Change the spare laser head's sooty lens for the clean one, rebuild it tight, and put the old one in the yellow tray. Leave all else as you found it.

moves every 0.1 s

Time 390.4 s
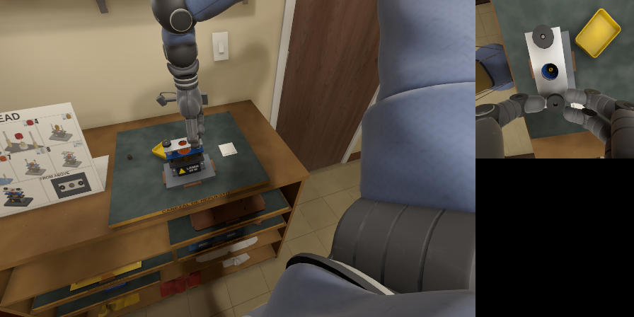C545 R468603375499600500485500599027t500475658i515524660m485524660e568471373

hold
hold
Rt500504501i500496500m500496501
R499499499500501500500t500505501i500495500e503509505
R499499499500502500500t500505500i500495500m500495500e503510505
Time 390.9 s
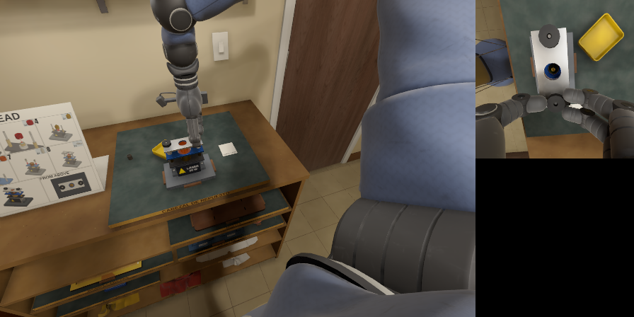C545 R468603375499600500483500598021t500478659i515520660m485521660e568471374

R500499499500505500500t500499500i500495500m500495500
R500499499501521500500t500498499i500495500m500495500
R499499499501539500500t500500499i500499500m500499500
R499499498500547500500t500504498i500499499m500499499e502508505
R500499498500548500500t500506497i500497497m500497497
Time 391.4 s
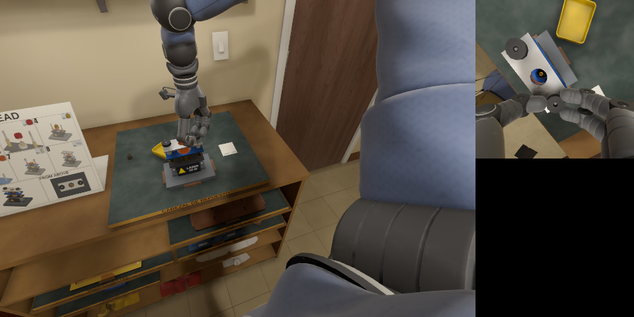C545 R468603375499600500539500592018t500478658i515517660m485519660e569474375

R500498498500548500500t500506497i500496497m500495497e503508505
R500498499500549500500t500507498i500495498m500494498
R500498499500548500500e503508504
R500498499500548500500i500495498
R500498499501548500500t500506497e503507504
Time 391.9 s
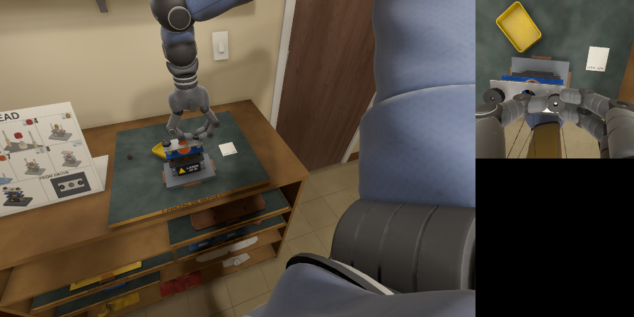C545 R468603376499600500597501526015t500479659i515516660m485517660e570478377

R500498499501548500500
R500498498500547500500e502507504
R500499498500548500500
R500498498500549500500e503508504
R500498498500548500500
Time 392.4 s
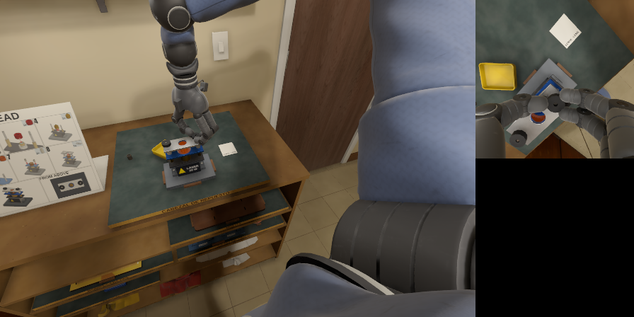C545 R468603376500600500580500440015t500479658i515516660m485517660e571481379

R500498498500548500500e504508504
R500498498500548500500
R500498498501547500500e503507504
R500499498501548500500
R500498498500548500500e502506503
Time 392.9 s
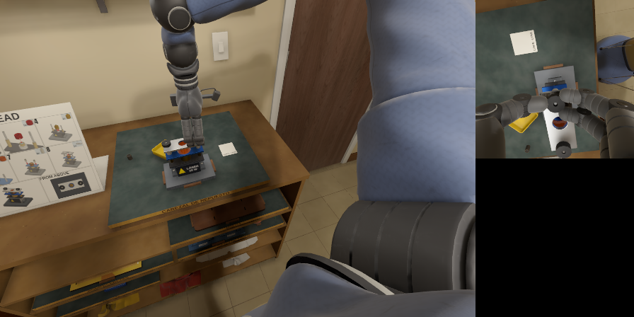C545 R468604376499600500502500400015t500479658i515516660m485517660e571485381

R500498498500548500500
R500498498500548500500e503507503
R500498498500548500500
R499499498500548500500e502507503
R499499498500548500500
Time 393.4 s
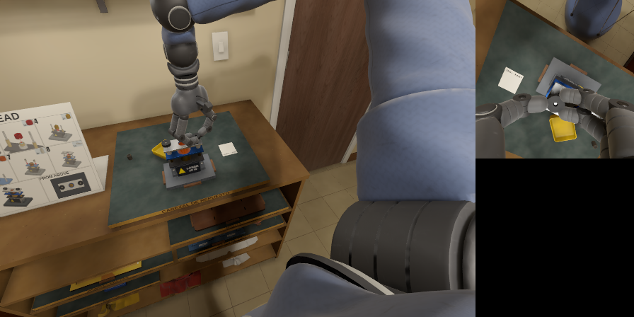C545 R468604376499600500423500437015t500479658i515516660m485517660e572488382

R499498498500547500500e503507503
R499498498500548500500
R499498498500548500500e502505502
R499498498500547500500
R499498498500548500500
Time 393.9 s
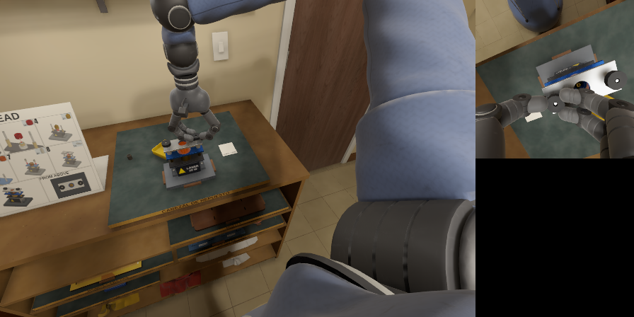C545 R468604375499600500402499521015t500479658i515516660m485517660e573490383

R499499498500548500500e502507503
R499498498500548500500
R499498498500546500500e501505502
R499499499500532500500
R500498499500513500500
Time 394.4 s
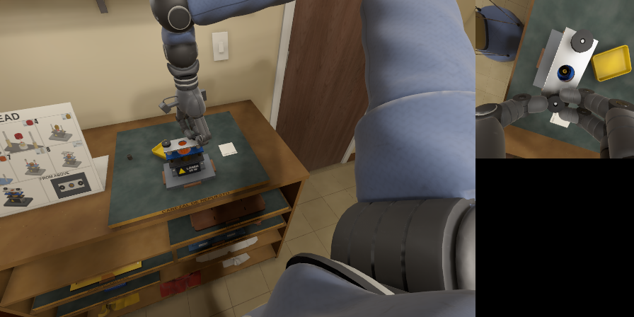C545 R468604375499600500442499581015t500479658i515516660m485517660e573492385

hold
hold
Ri500496498m500497498e500497498
R499499499500499500500t500503499i500498500m500499500e499493496
R499498499500498500500t500499500i500501500m500501500e499491495
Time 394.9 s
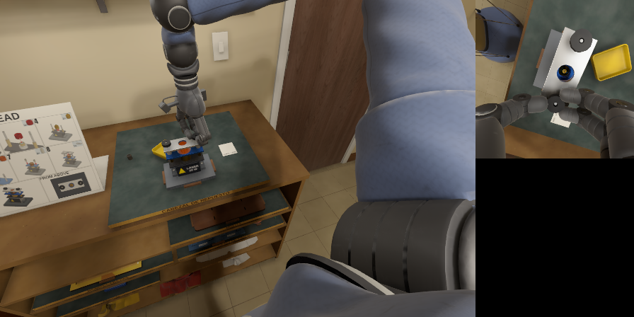C545 R468604375499600500441500581016t500478658i515516660m485517660e573490384

R500498499500495500500t500498500i500502500m500502500e500492496
R500499499501479500500t500497500i500503500m500503500e500494497
R500499499501461500500t500496500i500504500m500504500
R500498498500453500500t500496500i500506500m500505500e501498498
R500498499500452500500t500499500
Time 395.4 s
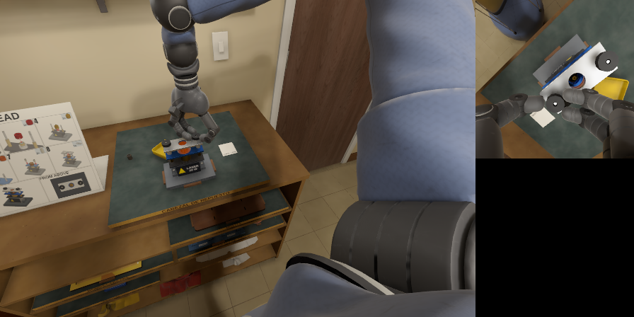C545 R468603375499600500406499535026t500473659i515522660m485522660e572486382

R500499499500452500500e500496498
R500499499500453499500
R500498499500452500500e499497498
R499498499500453500500
R500498498500454500500e502505502
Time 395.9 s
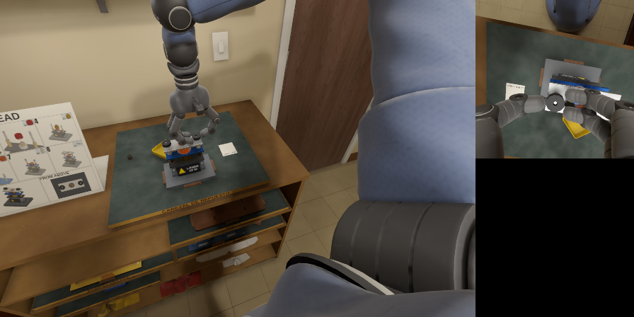C545 R468603376499600500414499449027t500474659i515524660m485524660e572484380

R500499498500453500500
R499500499500453500500e500500500
R499498499501452500500
R499498498501452500500e499495497
R499499498500453500500
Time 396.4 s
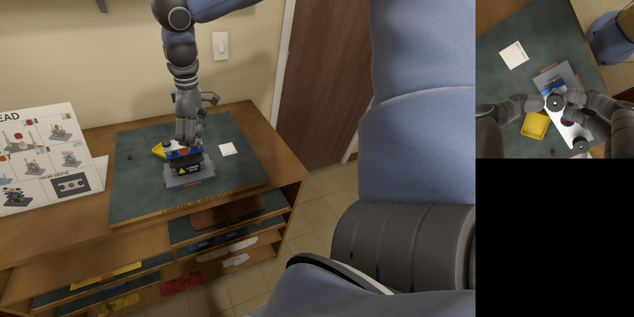C545 R468604376499600500477500403027t500474659i515524660m485524660e571483380

R499499499500453500500e500496498
R500499499500452500500
R500498498501452500500
R499498498501452500500e499495497
R499498498500453500500
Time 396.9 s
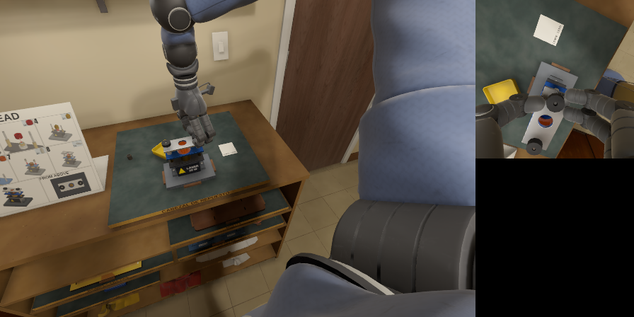C545 R468603376499600500569501428027t500474659i515524660m485524660e570480378

R500498498500452500500e499495497
R500499498500452500500
R499498498500452500500e499495497
R500499499500452500500
R500499499501452500500e499495497
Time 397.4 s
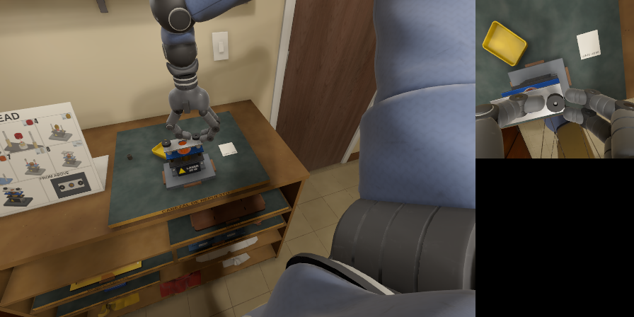C545 R468603375499600500600501501027t500474659i515524660m485524660e569476376

R500499498501452500500
R500498498500452500500e499495497
R500498498500453500500
R499498498500453500500e499495497
R500499498500452500500
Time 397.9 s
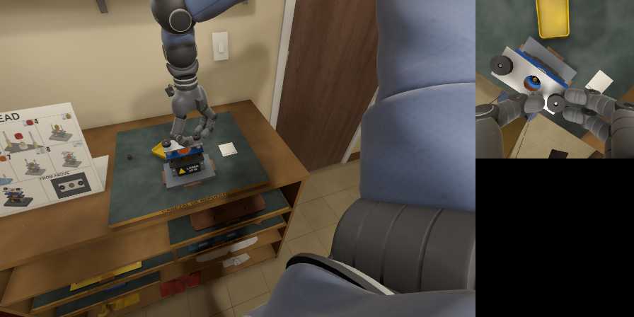C545 R468604375499600500562500579027t500474659i515524660m485524660e568472374

R500499499500452500500e499495496
R500499499500452500500
R500498498500453500500
R501498498500467500500
R500498498500486500500
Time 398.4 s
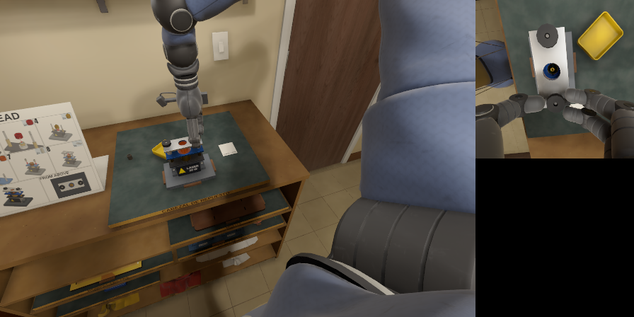C545 R468603375499600500483500598027t500474659i515524660m485524660e567469372

hold
R499499499
hold
hold
Rt500507500i500495500m500495500
R500499498501501500500e503508505
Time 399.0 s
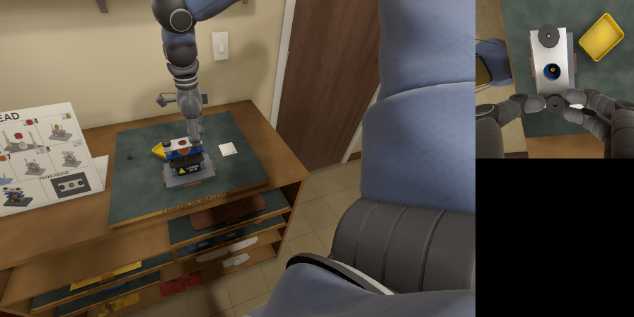C545 R468603375499600500482500598025t500475659i515523660m485523660e567469372

Ri500495500m500495500e505512508
R500499499500505500500t500499500i500495500m500499500e506517511
R499498499500521500500i500495500e509527516
R500499499500539500500t500499499i500500499m500499499
R500499499500547500500t500503498i500499498m500497498
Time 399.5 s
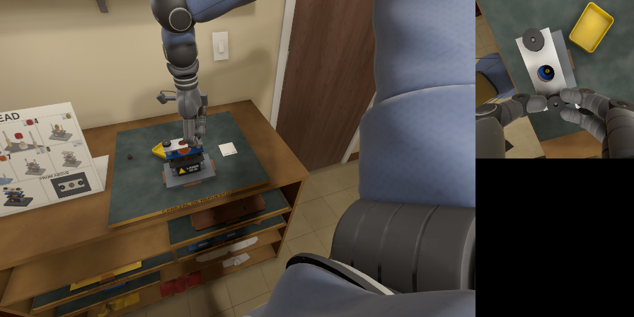C545 R468604375499600500514500599019t500477659i515517660m485520660e570479378

R499498498500547500500t500506497i500498498m500495498
R499498498500548500500t500507497i500495498m500495498e502508504
R499498499500548500500
R500498499500548500500t500506497i500494498m500495498e503506503
R500498499500548500500
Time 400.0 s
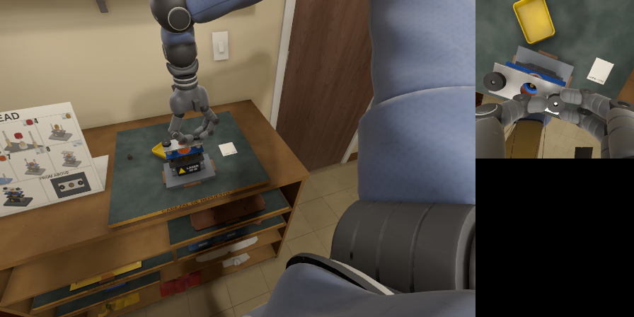C545 R468604375499600500581500559016t500479658i515517659m485517659e571482380

R500498498500548500500
R500498499500549500500t500507497e503507503
R500498499500548500500
R500498498501547500500e501499500
R500498498500546500500e501498499
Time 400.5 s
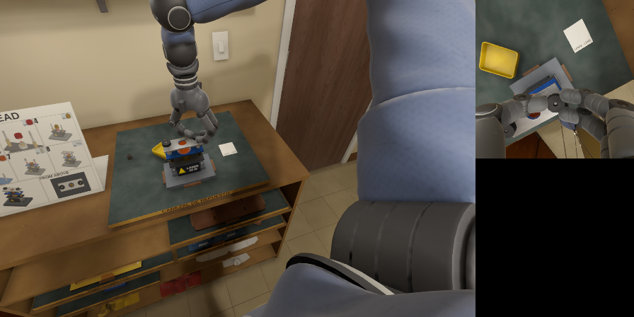C545 R468604375499600500593501464015t500479659i515516660m485517659e571484381

R500498498500547500500
R500499498500547500500e503507503
R500498498500547500500
R500498498500548500500e503506503
R501499498500548500500
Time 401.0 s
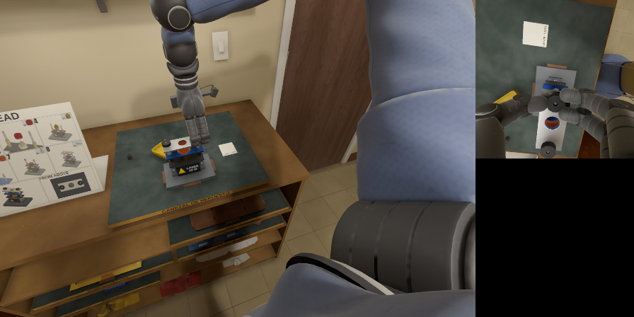C545 R468604376499600500531500405015t500479659i515516660m485517659e572486381

R501498498501548500500e503507503
R500499498500548500500
R500498498500548500500e503507503
R500498498500548500500
R500499497500548500500e502505502
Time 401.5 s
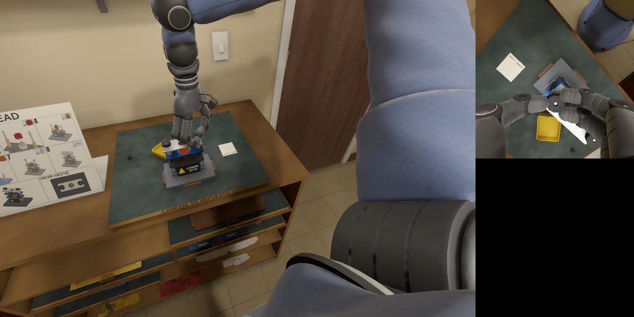C545 R468604376499600500445500417015t500479659i515516660m485517659e572489383

R500499498500548500500
R500498498500548500500
R500498497500548500500e502507503
R500499498501548500500
R499499498501548500500e502505502
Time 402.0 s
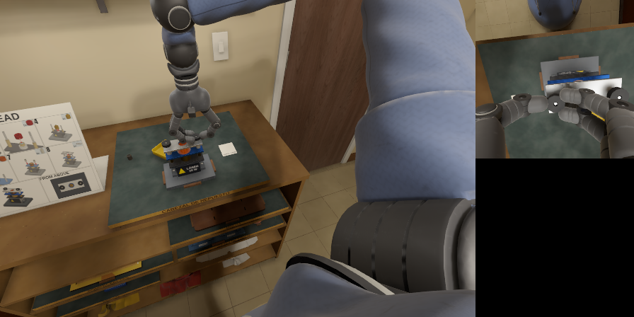C545 R468604375499600500401499484015t500479659i515516660m485517659e573492384

R499498498500547500500
R499498498500548500500
R499499498500548500500e503507503
R499499498500548500500
R500498498500534500500e503504501
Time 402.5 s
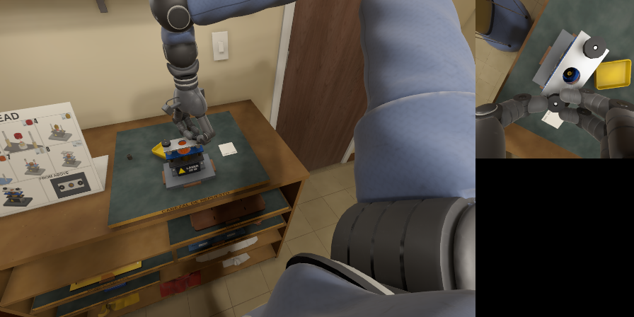C545 R468604375500600500432500573015t500479659i515516660m485517659e573494385

R500498498500514500500
hold
hold
Rt500504498i500497499m500497499e502498499
R500499499500499500500t500501500i500499500m500499500e501493497
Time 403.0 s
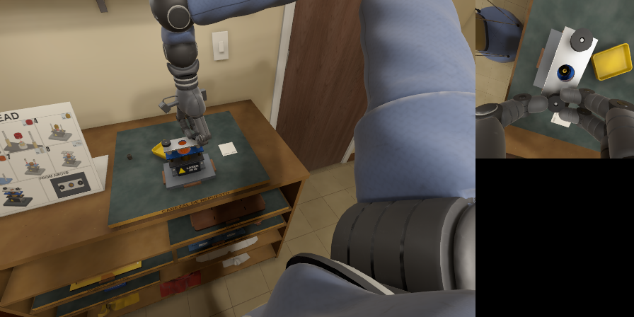C545 R468604375500600500442500581015t500479659i515517660m485517659e573493385

R499499498501498500500t500499500i500501500m500501500e501491496
R499499498501495500500t500498500i500502500m500503500e501491496
R500499499500479500500t500496500i500503500m500504500
R500499499500462500500t500495500i500506500m500505500e503498499
R500499499500454500500t500497500m500504500
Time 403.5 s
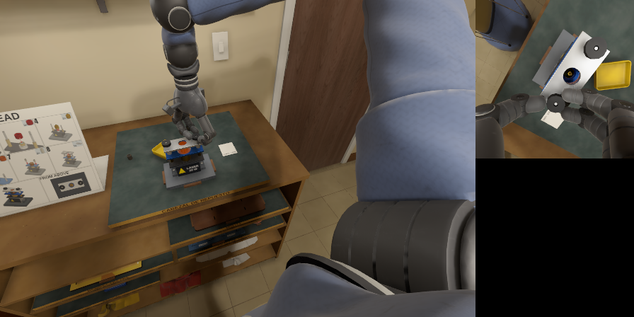C545 R468604375499600500419499559023t500475659i515520660m485521660e572489383

R500498499500452500500t500499500e501496498
R500498499500451500500t500501500
R500498499500452500500e500496497
R499499499500453500500
R499499499501452500500e499497498
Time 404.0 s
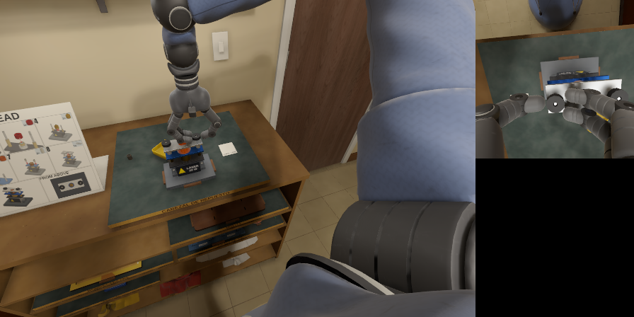C545 R468604375499600500404499474027t500474659i515524660m485524660e572486382

R500499499501452500500
R500498499500453500500e500496498
R499498499500453499500
R499498498501454500500e500504502
R499499498500453500500
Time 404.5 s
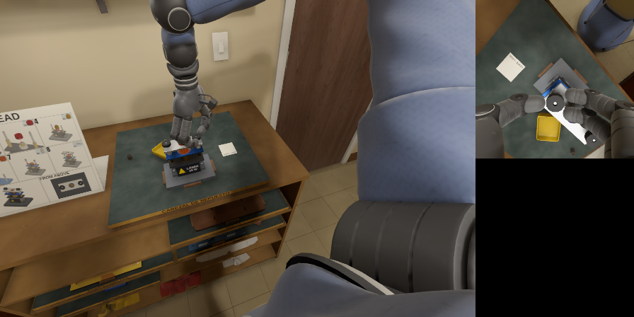C545 R468604376499600500460500408027t500475659i515524660m485524660e571484381

R500499499500452500500
R499498499500453500500e500497498
R499498498501452500500
R499498498501452500500e499495497
R500499498500452499500
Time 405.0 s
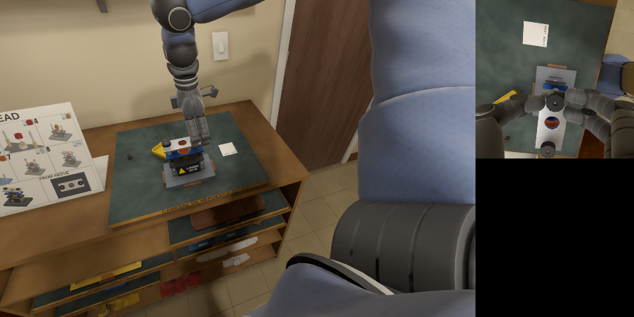C545 R468604376499600500548501412027t500475659i515524660m485524660e571482380

R500499498500453500500e498496497
R500499498500453500500
R500498498500452500500
R500498498500452500500e500496498
R499499498500452500500
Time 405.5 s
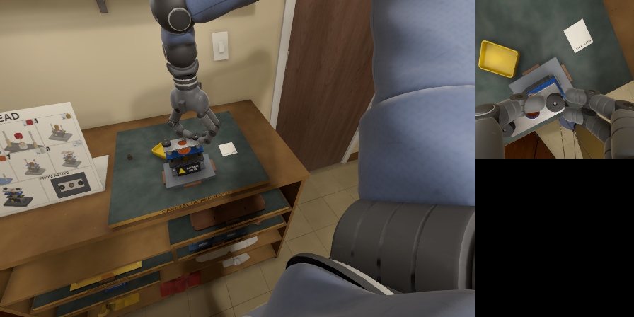C545 R468604375499600500598501483027t500475659i515524660m485524660e570479378

R499499498500452500500e499495497
R499499498500453500500
R500498498501452500500e500495497
R501498498501452500500
R500498499500452500500e500495497
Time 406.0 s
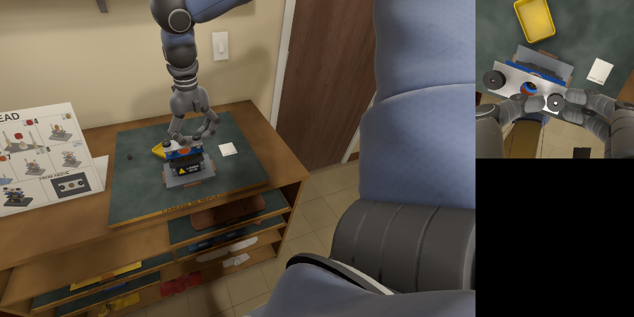C545 R468604375500600501574500567027t500475659i515524660m485524660e569476376

R500499499500453500500
R500499499500452500500e500495497
R500499498500452500500
R500498498500453500500
R500499499500467500500e498497497
